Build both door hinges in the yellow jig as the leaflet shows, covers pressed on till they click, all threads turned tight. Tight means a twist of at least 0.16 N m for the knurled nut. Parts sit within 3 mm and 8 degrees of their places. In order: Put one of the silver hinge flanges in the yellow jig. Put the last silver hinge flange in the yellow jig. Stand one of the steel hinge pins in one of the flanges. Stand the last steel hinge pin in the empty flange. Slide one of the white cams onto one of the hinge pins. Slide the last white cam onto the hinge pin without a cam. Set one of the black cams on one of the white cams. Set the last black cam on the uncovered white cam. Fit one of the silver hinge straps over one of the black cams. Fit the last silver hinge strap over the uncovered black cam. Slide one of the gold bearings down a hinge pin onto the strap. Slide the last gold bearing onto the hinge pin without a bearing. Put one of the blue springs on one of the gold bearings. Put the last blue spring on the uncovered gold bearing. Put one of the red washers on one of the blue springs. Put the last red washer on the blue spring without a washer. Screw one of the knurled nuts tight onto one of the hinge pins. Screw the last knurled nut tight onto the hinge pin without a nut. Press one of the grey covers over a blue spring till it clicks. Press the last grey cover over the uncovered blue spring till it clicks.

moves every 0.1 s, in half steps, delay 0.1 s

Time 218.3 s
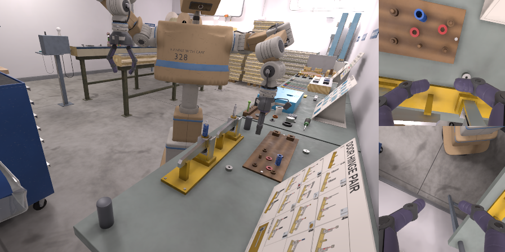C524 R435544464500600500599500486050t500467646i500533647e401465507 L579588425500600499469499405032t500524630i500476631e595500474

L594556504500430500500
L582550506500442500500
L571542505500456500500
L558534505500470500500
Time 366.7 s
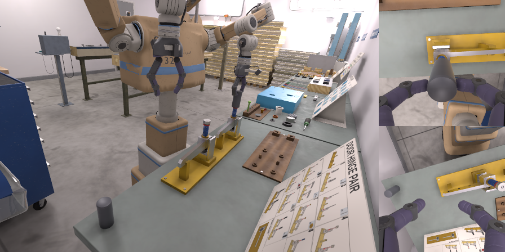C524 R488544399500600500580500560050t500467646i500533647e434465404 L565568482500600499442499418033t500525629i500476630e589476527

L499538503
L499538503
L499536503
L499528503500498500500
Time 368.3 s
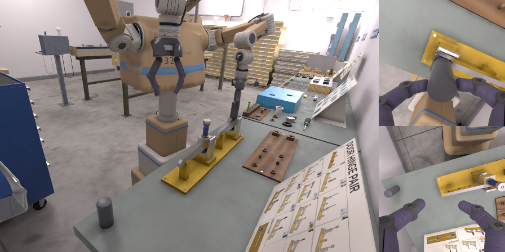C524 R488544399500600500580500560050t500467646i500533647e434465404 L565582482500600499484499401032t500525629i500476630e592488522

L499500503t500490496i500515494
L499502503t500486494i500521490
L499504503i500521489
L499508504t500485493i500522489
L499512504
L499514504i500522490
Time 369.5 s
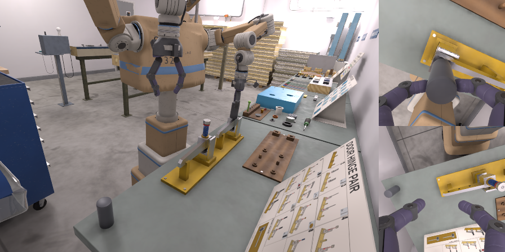C524 R488544399500600500580500560050t500467646i500533647e434465404 L565583482500600499484499401032t500524628i500476629e592489522

L501498502500500500500
L499500503
hold
hold
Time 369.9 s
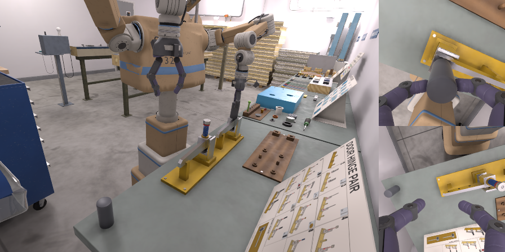C524 R488544399500600500580500560050t500467646i500533647e434465404 L565582482500600499485499401032t500524629i500476629e592488522

hold
L499498503
hold
hold
hold
L499498503
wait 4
Lt500493497i500512496
Lt500500499i500501500
Lt500502500i500498500
Lt500504501i500496500
Lt500506501i500494500
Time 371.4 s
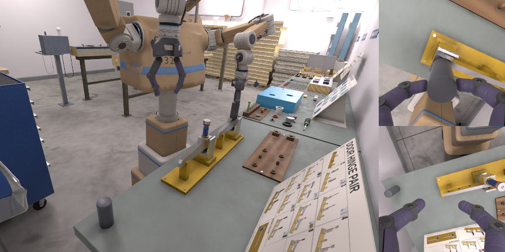C524 R488544399500600500580500560050t500467646i500533647e434465404 L565582482500600499484499401035t500526629i500475630e592488522

Lt500506501i500494501
Li500496501
Lt500501500
R494498495500506500500 L499494504
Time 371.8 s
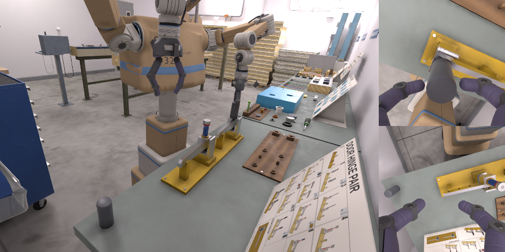C524 R488544399500600500580500560050t500467646i500533647e434465404 L565582482500600499484499401047t500532630i500469630e592488522

R486498483500516500500e495494504 L499488504
R478498469500532500500e489494506 L499476503
R472496457500552500500 L499456503
R468496451500558500500 L501446504
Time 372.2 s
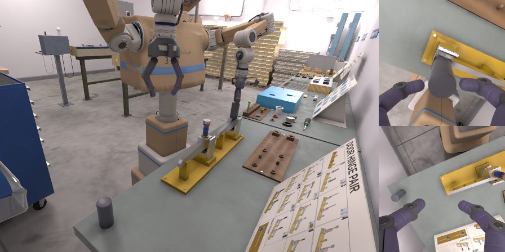C524 R485544394500600500588500547050t500467646i500533647e432464405 L565579482500600499484499401046t500532630i500469631e592487523

R468498451498554501500 L502444506
R473498462498536501500 L511450509501494502500
R481498473498518501500 L525452519501484502500
R489496485 L543448530500472500500e499460549
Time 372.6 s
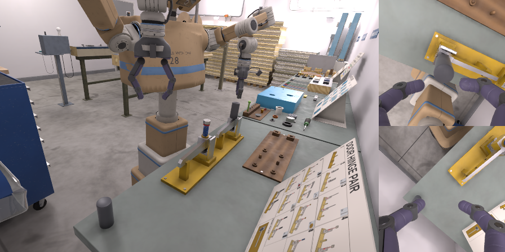C524 R479544384500600501599500515050t500467646i500533647e428467403 L566568483500600499488499401046t500532630i500469631e591480528

L557442541502462499500e499456561
R497496503 L565438546503454501500e498460568
L570440549503450501500e496466566
L569442545502452499500e490466560
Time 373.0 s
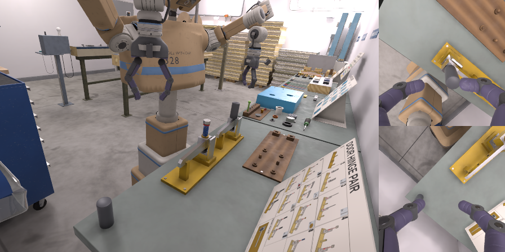C524 R478544382500600500599500514050t500467646i500533647e427467403 L578557491499600499516499401046t500532630i500469631e592472541

L559450540502464499500e485470545
L543462530502478499500e488478527
L532472521502490499500
L519482515
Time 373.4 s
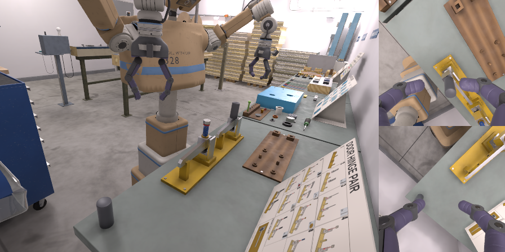C524 R478544382500600500599500514050t500467646i500533647e427467403 L590547499499600500538500408046t500532630i500469631e590466552

L507492508
R499498503 L501496502499500498500
hold
hold
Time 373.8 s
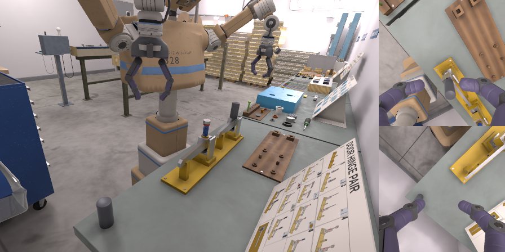C524 R478544382500600500599500515050t500467646i500533647e427467403 L592546500500600500539500408046t500532630i500469631e589466554

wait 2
R501496504
R502496506
hold
R499498503
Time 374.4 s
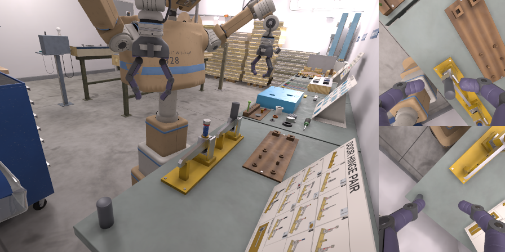C524 R478544383500600500599500514050t500467646i500533647e428467403 L592546500500600500539500408046t500532630i500469631e589466554

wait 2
Rt500494502i500506502
Rt500483503i500519503
Rt500471502i500531502
Rt500468499i500531499
Rt500476497i500525497
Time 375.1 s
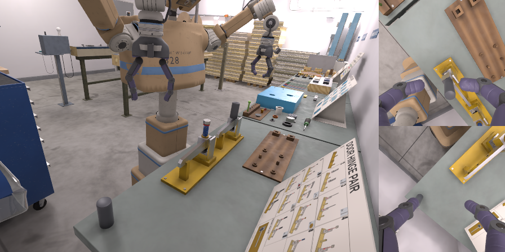C524 R478544383500600500599500515081t500451650i500549650e428467403 L592546500500600500539500408046t500532630i500469631e589466554

Rt500487497
Rt500493498
hold
hold
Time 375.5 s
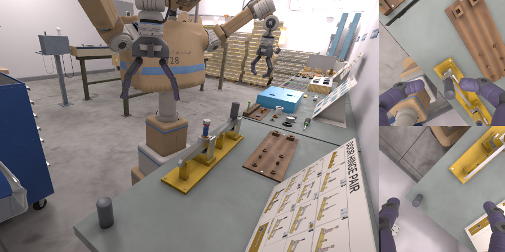C524 R478544383500600500599500515126t500427647i500573647e428467403 L592546500500600500539500408046t500532630i500469631e589466554

R495504497t500506500i500495500
R491510492500504500500t500513500i500489500
R490514488500506500500i500489500
R489518487500506500500t500510499i500490499
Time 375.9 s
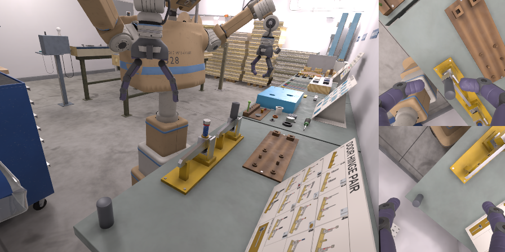C524 R477546382500600500599500514121t500431647i500568647e427468402 L592546500500600500539500408046t500532630i500469631e589466554

R486522481500508500500t500507499i500490499
R483524478500510500500t500506500i500490500
R482528476500514500500t500505500i500488500
R481532473498516501500t500506501i500488499
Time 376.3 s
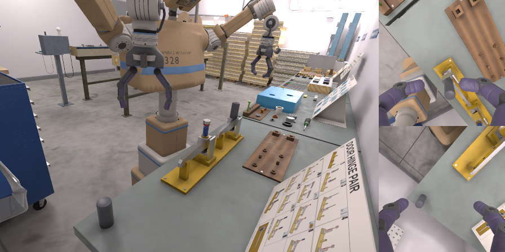C524 R475550377500600501600500508096t500442646i500555647e426471400 L592546500500600500539500408046t500532630i500469631e589466554

R480536471497518499500t500507500i500489495
R477540467499522498500t500508500i500488489e496522489
R475542466500524500500t500508500i500487485
R473544462498526501500t500508497i500495493
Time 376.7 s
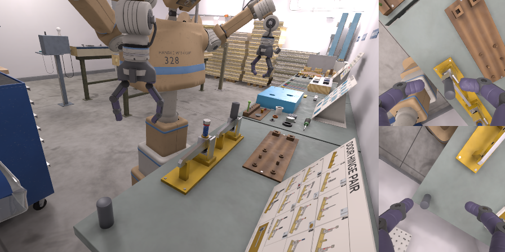C524 R471559371500600501600500494074t500450646i500540642e425476397 L592546500500600500539500408046t500532630i500469631e589466554

R473544462498528501500t500508493i500496493
R475544462500528500500t500508490e498540482
R476544464499526498500t500508490i500498497e500542481
R474546464497526499500t500504494e500546481
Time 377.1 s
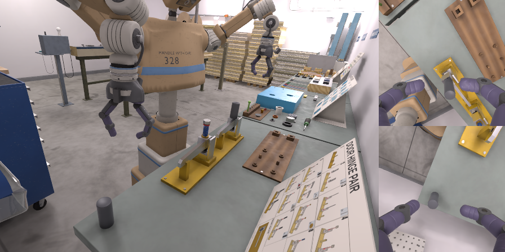C524 R465570361500600501596500472054t500462638i500532631e424485393 L592546500500600500539500408046t500532630i500469631e589466554

R474544464498526501500t500502496e503544484
R474546464498526501500t500502497
R477546467498522501500t500503496
R480542471497520499500t500501501i500497499e513538489
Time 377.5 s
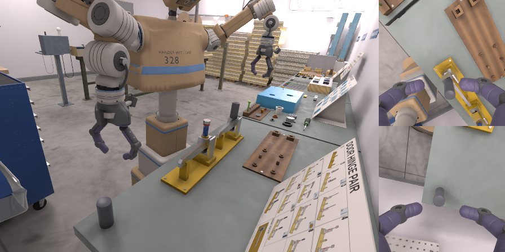C524 R460579354500600501590501457050t500465633i500532631e424492391 L592546499500600500539500408046t500532630i500469631e589465554

R484538476497516499500t500500501i500499500e512540490
R484538478498514501500t500500501i500499500e514540491
R486536481498510501500t500501498i500501501e517538493
R489536485500508500500i500501500e515532493
